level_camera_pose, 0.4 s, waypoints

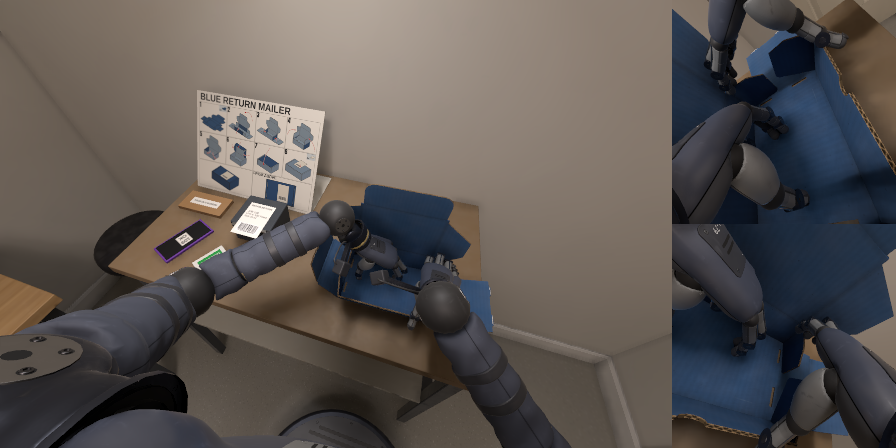R 193 560 283, 3 100 7, 43 -8 90, 96, tips 17 -32 112, 22 129 107, 4 131 107, -13 130 105, -30 123 86. L 106 597 346, 1 100 1, -99 1 11, 74, tips 15 0 124, 23 -89 125, 6 -89 125, -10 -41 64, -21 -39 59. Base. Head 17 49. Camera 613, 0 75 66, 100 0 0
R548640321503600507543492590096t500500500i500500500m500500500r500500500l500500500 L527649337501600501401501511074t500500500i500500500m500500500r500500500l500500500 B500500500 E500500

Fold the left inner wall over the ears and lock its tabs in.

R548641321503600505543494590093t508555516i500501500m500496502l500502497 L526654337500600500401500511071t500496500i500499500m500500501
